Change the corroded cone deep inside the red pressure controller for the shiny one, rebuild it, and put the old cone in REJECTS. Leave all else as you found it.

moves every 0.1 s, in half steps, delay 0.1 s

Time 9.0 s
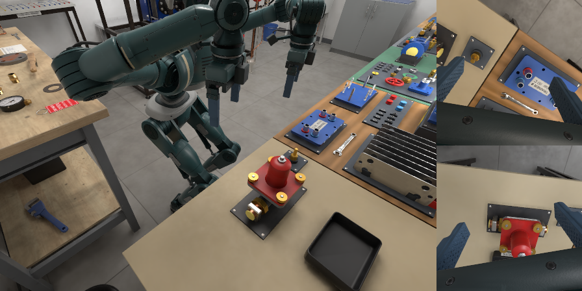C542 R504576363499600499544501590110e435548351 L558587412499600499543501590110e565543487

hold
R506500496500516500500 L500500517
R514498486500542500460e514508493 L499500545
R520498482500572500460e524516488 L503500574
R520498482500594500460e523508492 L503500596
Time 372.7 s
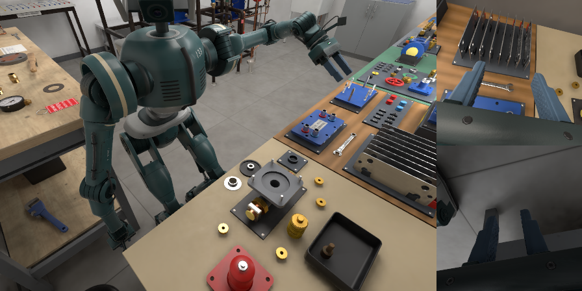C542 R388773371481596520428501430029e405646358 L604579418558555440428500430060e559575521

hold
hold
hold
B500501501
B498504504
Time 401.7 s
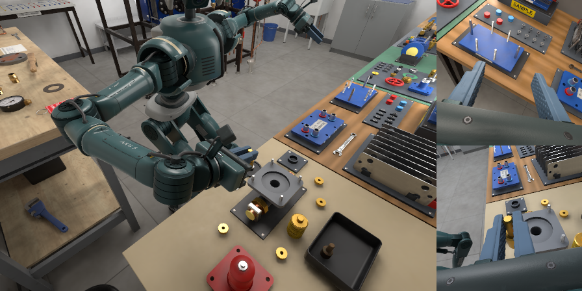C542 R520589341568533566570500428011e423575350 L617579512575555464457500410060e540575593

R554528515
R556532516
R555534513
R547540512
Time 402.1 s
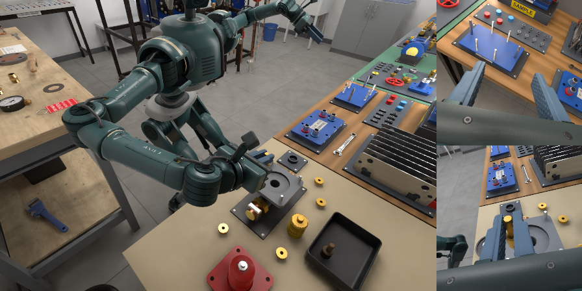C542 R531595344568533566570500428011e430575347 L617579512575555464457500410060e540575593

R535544510
R523542507
R512534503
R507528503
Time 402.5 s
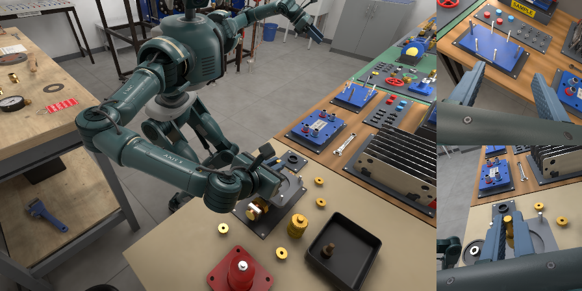C542 R539603346568533566570500428011e436577345 L617579512575555464457500410060e540575593

R504524501e506498496
R502514501e503496499
Re503498499
hold
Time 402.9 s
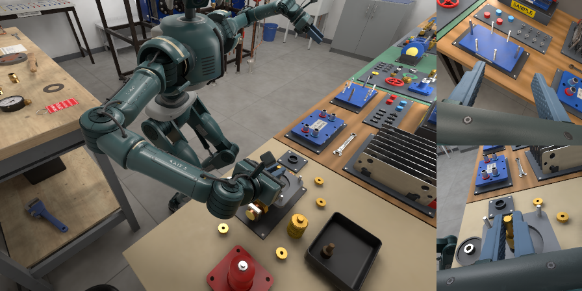C542 R541608347568532566570500428011e438577345 L617579512575555464457500410060e540575593

hold
R502510501
R504520501
R504524501
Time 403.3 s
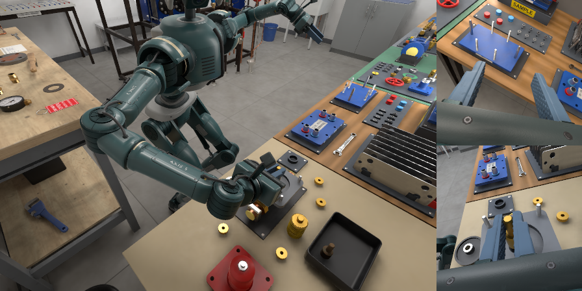C542 R541610347568533566570500428011e438577345 L617579512575555464457500410060e540575593

R502524501
R500524500
R498526499
R500522500
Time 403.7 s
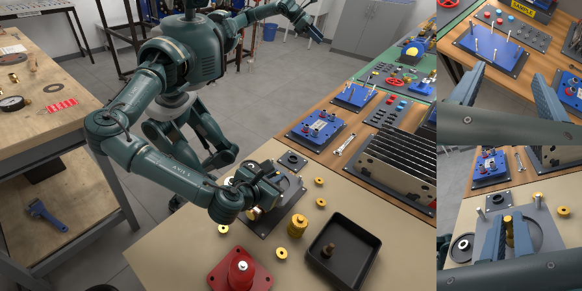C542 R541615347568532566570500428011e439578345 L617579512575555464457500410060e540575593

R500520500
R500516500
R500514500
R500508500499500502500
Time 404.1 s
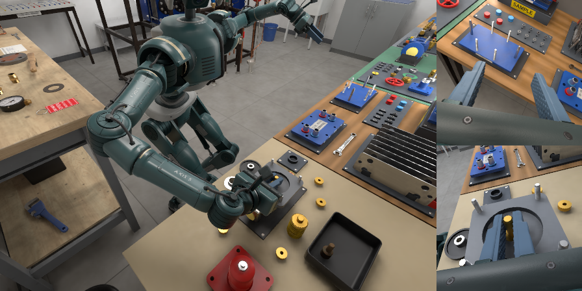C542 R541619347568532566570500428011e440579344 L617579512575555464457500410060e540575593

hold
hold
R500500500500500500513
hold
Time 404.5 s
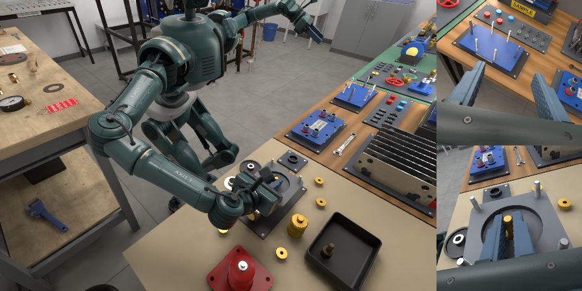C542 R541619347568533566570500428011e441579344 L617579512575555464457500410060e540575593

hold
hold
R500496500
R500474500
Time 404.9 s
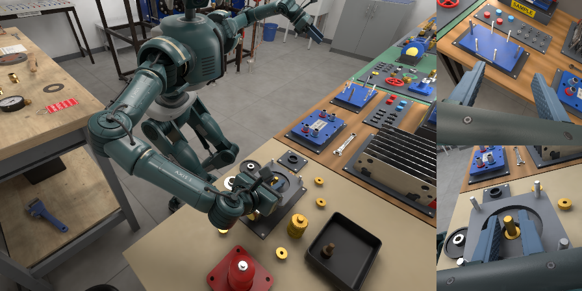C542 R541619347568533566570500428024e441579344 L617579512575555464457500410060e540575593

R499452502
R498446510503504510500
R496456516506508522503
R495472517510516539500
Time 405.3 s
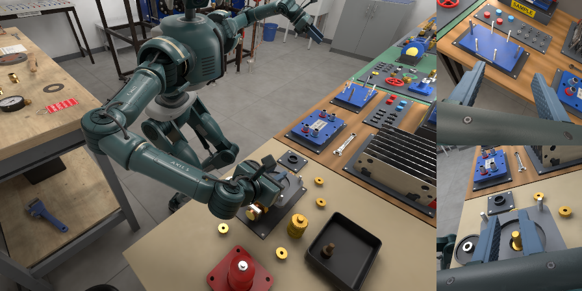C542 R541611348567535565568504427024e438577345 L617579512575555464457500410060e540575593

R493484519514522553500
R492492520515528560500
R492496520513532559504
R492496520511536558500
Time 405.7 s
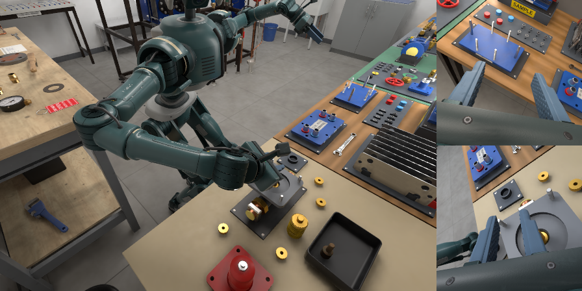C542 R539608352561554558548533419031e435575346 L617579512575555464457500410060e540575593

R490496520511538558500
R489498522510540556500e513484499
R489498522508542555504e518480498
R489500522505546552500
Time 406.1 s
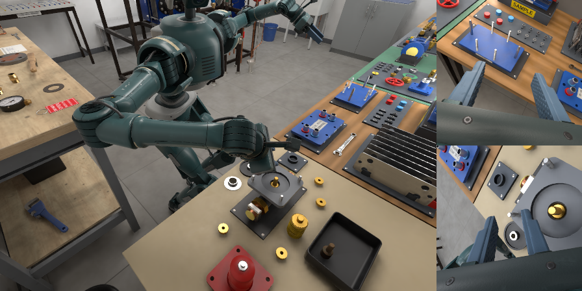C542 R537607357547576545501551414035e437572345 L617579512575555464457500410060e540575593

R489502522502548550500
R487506527499548547500
R486510531495548545500
R484518535491550544500
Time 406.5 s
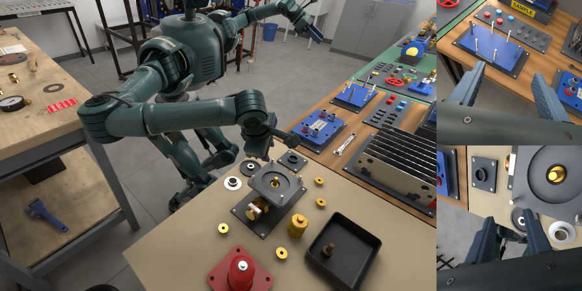C542 R535608361534589532461544419035e441569344 L617579512575555464457500410060e540575593

R484524539487552542500
R482526540484554541500
R482528540483554538500e554470500
R483534536480552533500
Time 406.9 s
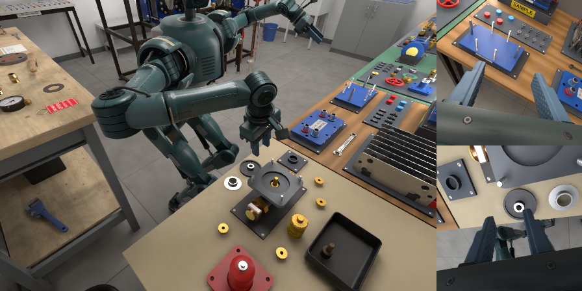C542 R531613369514598512424519438035e449565344 L617579512575555464457500410060e540575593

R486542531483548528500
R488562525490540515500
R492582520498532506500
R495578513502524501500
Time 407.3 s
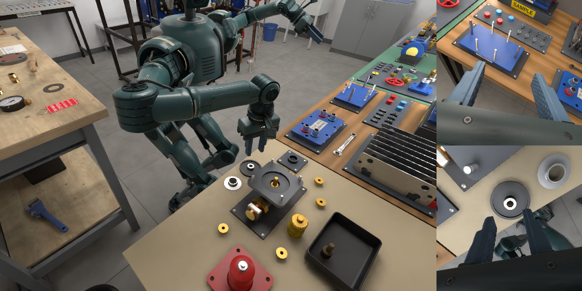C542 R529624375500600500406500465035e460562344 L617579512575555464457500410060e540575593

R497562507502518501500
R500534504500510500500
hold
R500500500
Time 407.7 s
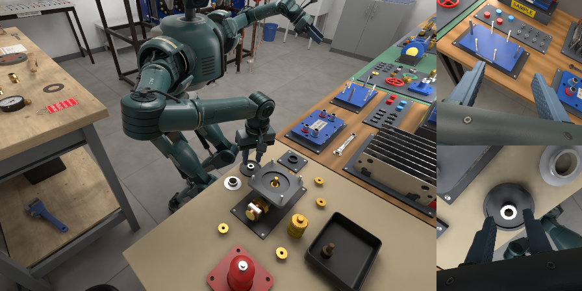C542 R528635376500600500403500475035e462566344 L617579512575555464457500410060e540575593

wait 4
R503498499
hold
hold
hold
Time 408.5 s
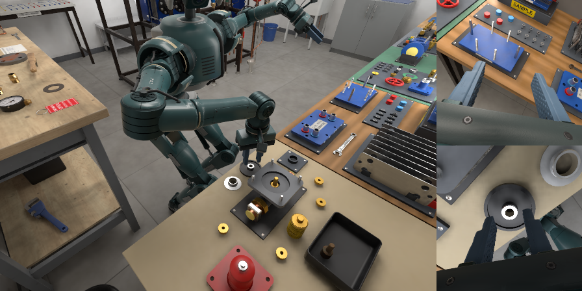C542 R528634376500600500403500475035e462566344 L617579512575555464457500410060e540575593

R497516501
R497530501
R499536502e508502501
R499530502e506502500
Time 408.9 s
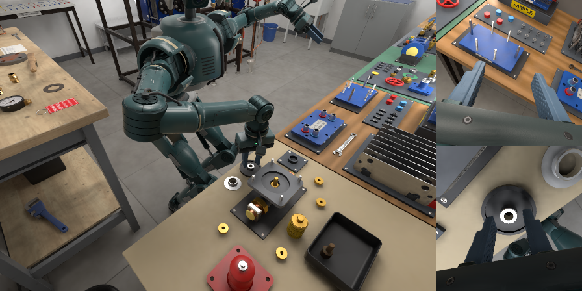C542 R528638376500600500403500475035e462567344 L617579512575555464457500410060e540575593

R500520500
R500510500
R500504500
hold
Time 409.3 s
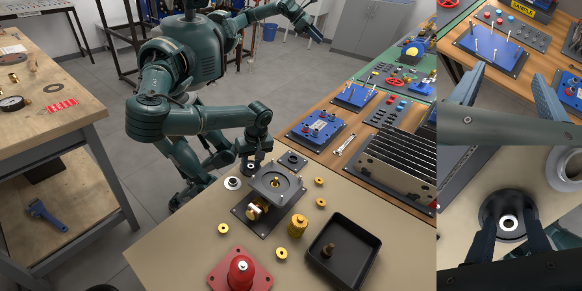C542 R528642376500600500403500475035e463568344 L617579512575555464457500410060e540575593

R500500500500500500465
R500500500
hold
hold
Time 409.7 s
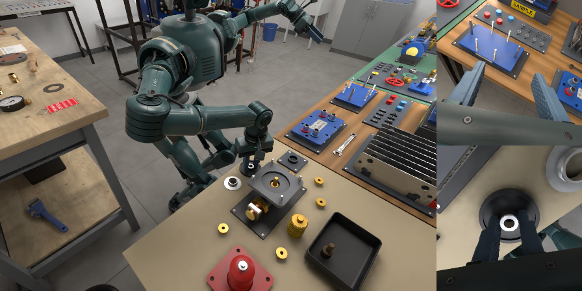C542 R528642376500600500403500475023e463568344 L617579512575555464457500410060e540575593

hold
hold
R500476500
R500450500
R501422496
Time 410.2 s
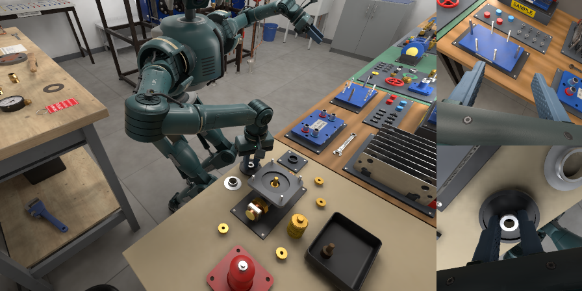C542 R528639376500600500403500475023e463567344 L617579512575555464457500410060e540575593

R504408491
R507400481500494500500
R511404472500486500500
R518416454498476499500e496472505
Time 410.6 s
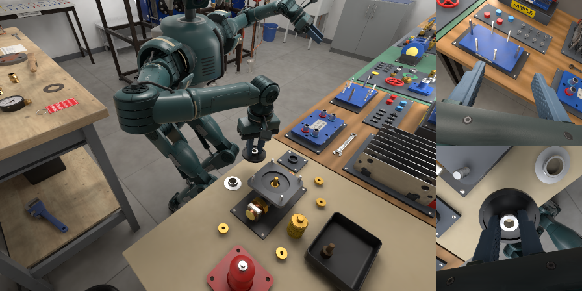C542 R529620374500600500404500472023e460563344 L617579512575555464457500410060e540575593

R524432434498470499500
R531452417498466499500
R532472409500464500500
R532494407498464499500
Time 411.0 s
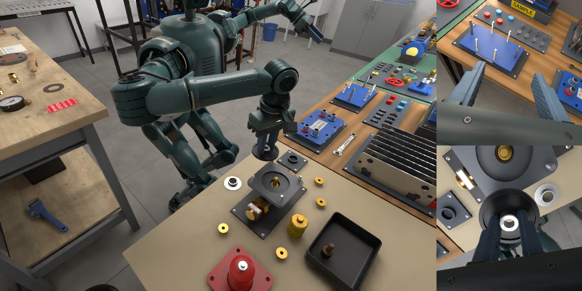C542 R534607360500600500412501452023e460559345 L617579512575555464457500410060e540575593

R529512415498466499500
R520532443498470499500
R510540476498476499500
R502530494498486499500
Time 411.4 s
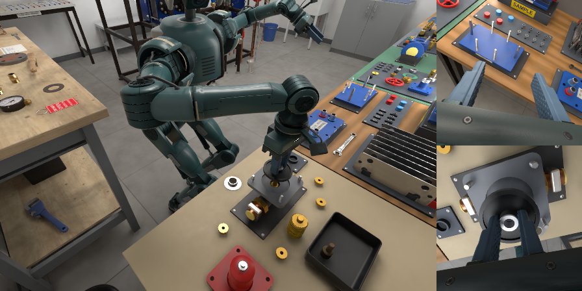C542 R539610345500600501425501434023e464560345 L617579512575555464457500410060e540575593

hold
hold
R500500500
R500502500
R501510498
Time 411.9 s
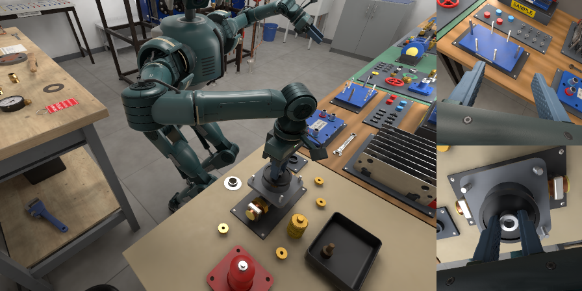C542 R539613345500600500428500431023e464561345 L617579512575555464457500410060e540575593

R501520498
R500530500
R498536499
R500532500
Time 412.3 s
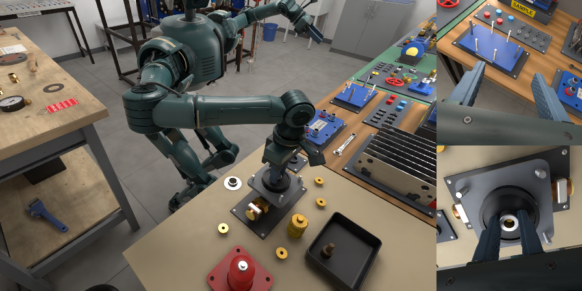C542 R539617345500600500428500431023e464563344 L617579512575555464457500410060e540575593

R500524500
R499514502e500496500
hold
hold
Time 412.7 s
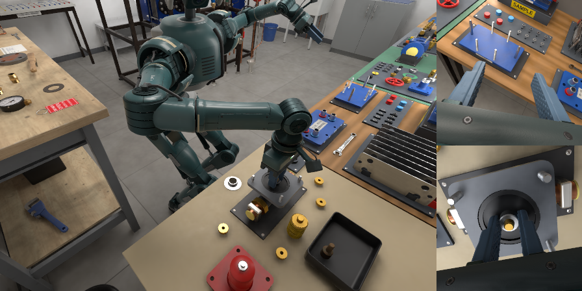C542 R539621345500600500428500431023e464564344 L617579513575555464457500410060e540575593

hold
R500504500500498500510
R500504500500498500508
R500504500500500500500
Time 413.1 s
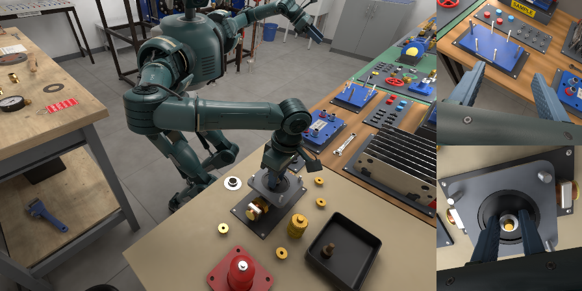C542 R539622345500600500428500430030e464563344 L617579512575555464457500410060e539575593

hold
R499496502
R500472500500504500500
R497446501500508500510
R480426512500510500500
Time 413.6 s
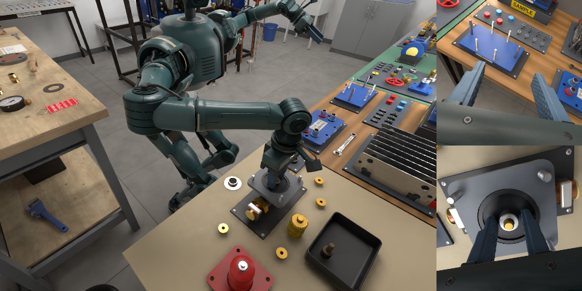C542 R539620345500600500427500431031e464563344 L617579512575555464457500410060e540575593

R460426525500512500500
R438468538500514500500
R424522545502514501500
R423560547502514501500
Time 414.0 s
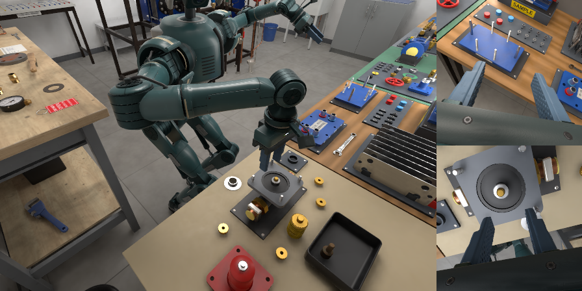C542 R532607349501600500422500438041e457561344 L617579513575555464457500410060e540575593

R429574543502512501500
R438586538501512503500
R449590531502514501500
R468578520500512500500
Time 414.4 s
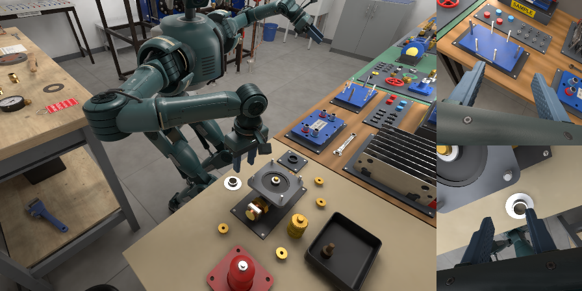C542 R516625359500600500416500446041e441570344 L617579512575555464457500410060e540575593

R485560511500510500500
R497534503
hold
hold
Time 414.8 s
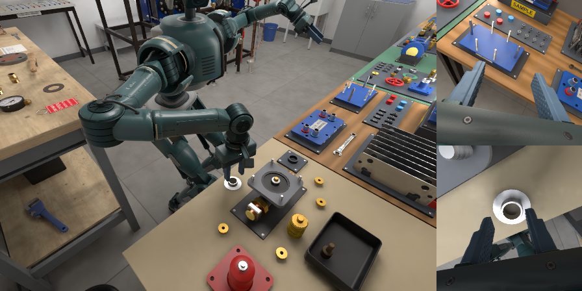C542 R513635361500600500413500451041e440572345 L617579512575555464457500410060e540575593

R500500500
R500502500
R496512499
R494524498502500501500
R496530499
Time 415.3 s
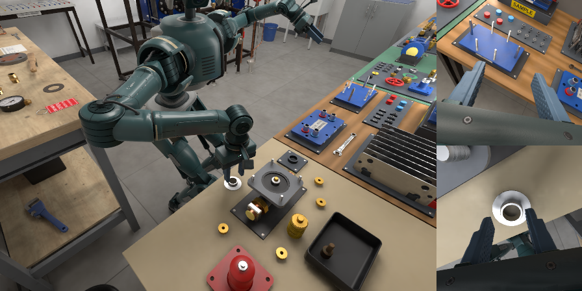C542 R512636361500600500413500451041e439572345 L617579512575555464457500410060e540575593

R498528499
R500520500
R500512500
hold
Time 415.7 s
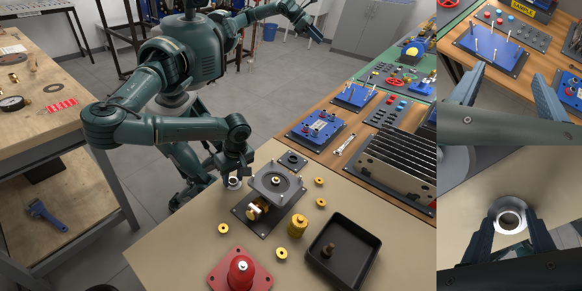C542 R512642361500600501413500451041e440573345 L617579512575555464457500410060e540575593

hold
R500498500500500500460
hold
R500500500
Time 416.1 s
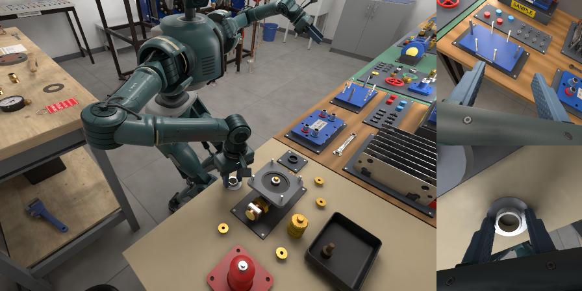C542 R512642361500600501413500451035e440573344 L617579512575555464457500410060e540575593

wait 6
R499502502
hold
hold
R500502500
R500498500
R500476500500496500500
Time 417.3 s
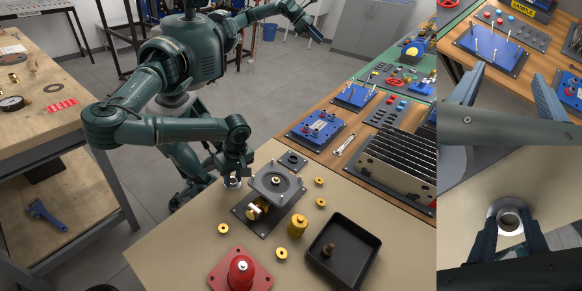C542 R512642361500600500413500451031e440573344 L617579512575555464457500410060e540575593

R501446498500492500500e494486504
R503416497500490500500e495480502
R511398494500488500500
R522396487500488500500
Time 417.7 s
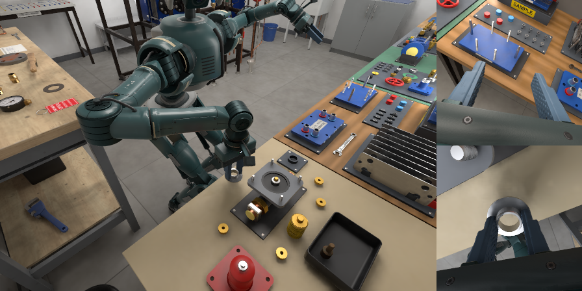C542 R512630360500600501416500446031e439571345 L617579512575555464457500410060e540575593

R537400478500486500500
R559422465500486500500
R578446456500486500500e574460497
R589476449498486499500
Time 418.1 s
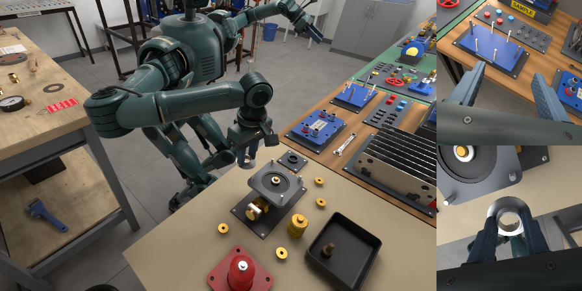C542 R521611355500600501421501438031e446565344 L617579512575555464457500410060e540575593

R590496447498488499500
R570520459498488499500
R545530473498490499500
R520524487
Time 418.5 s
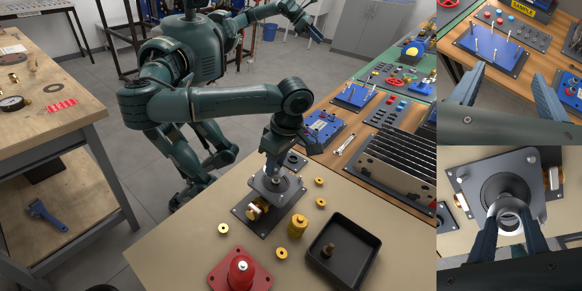C542 R537611346499600501427500431031e462561345 L617579512575555464457500410060e540575593

R506510496
hold
hold
R498510499
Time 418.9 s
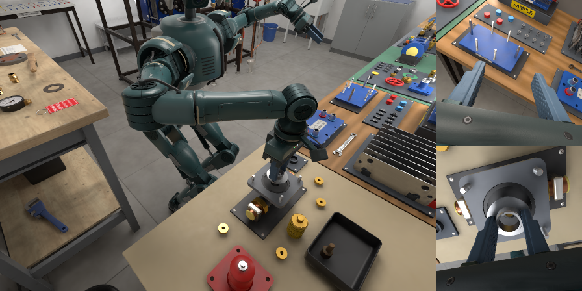C542 R539613345500600501428500430031e464561345 L617579512575555464457500410060e540575593

R498520499
R498530499
R500532500
R500528500
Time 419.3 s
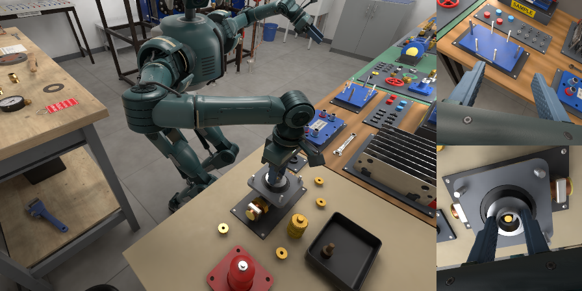C542 R539618345500600501428500431031e464563344 L617579512575555464457500410060e540575593

R500522500
hold
hold
hold
R500506500500500500510
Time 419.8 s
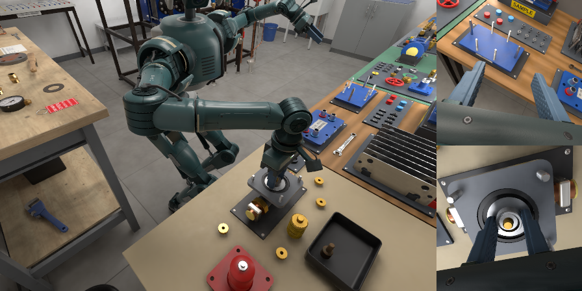C542 R539621345500600500428500431031e464564344 L617579513575555464457500410060e540575593

R500506500500500500506
hold
hold
R500490500500504500500
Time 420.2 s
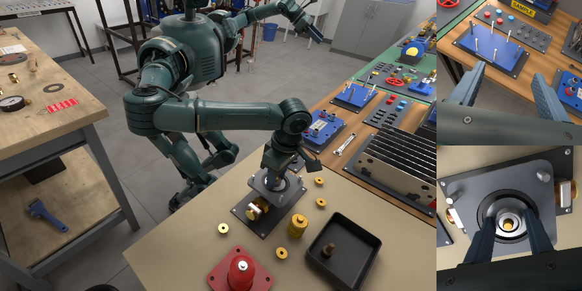C542 R539621345500600500428500431037e464564344 L617579513575555464457500410060e540575593

R502468501500512500500
R511454483501520498520
R525456454500528500500e525478508
R536472426500532500500
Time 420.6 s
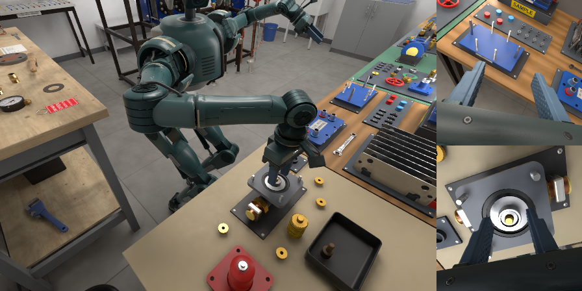C542 R540615342500600501421501438048e465563344 L617579513575555464457500410060e540575593

R544486416500534500500
R541510417500534500500
R538536427498534499500
R528552446497532501500
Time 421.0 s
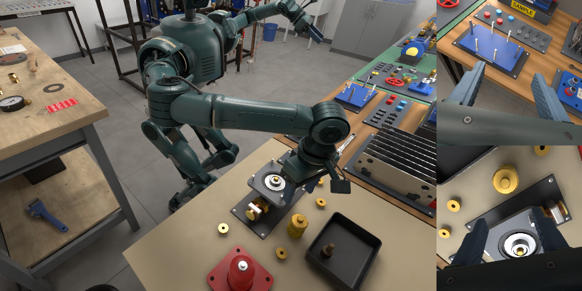C542 R549613326500600501409501460057e475561347 L617579512575555464457500410060e540575593

R513554473497526501500
R504540491498518499500
hold
R501504498
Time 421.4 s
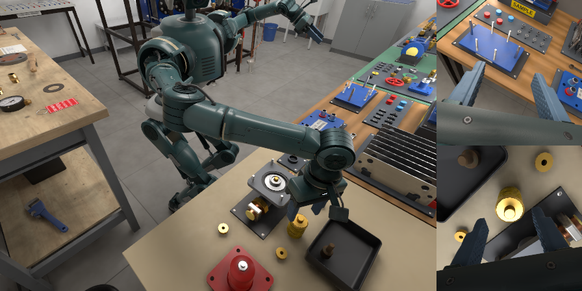C542 R551623321500600500403500475057e482565348 L617579512575555464457500410060e540575593

hold
hold
R499516502
R499534502
R498552499
